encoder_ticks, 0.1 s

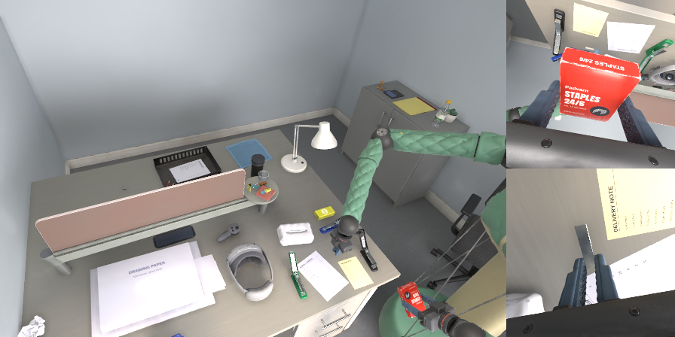R joints 72 31 -101 95 71 -71 44, 736 -58 59, 0 -1 -100, -42 91 0, 13. L joints 69 83 -99 133 102 -15 -40, 551 262 266, 37 -77 -53, 90 43 0, 70. Torso joints 794. Base. Camera 1187 808 1345, -1 -74 -68, -100 -5 7
2862,2395,895,3128,2855,1236,2554,13,2836,2992,919,3558,3203,1875,1598,70,794,0,0,2048

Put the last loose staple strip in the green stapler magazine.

2883,2347,887,3078,2883,1241,2334,9,2837,2993,919,3560,3199,1875,1603,65,794,0,0,2048
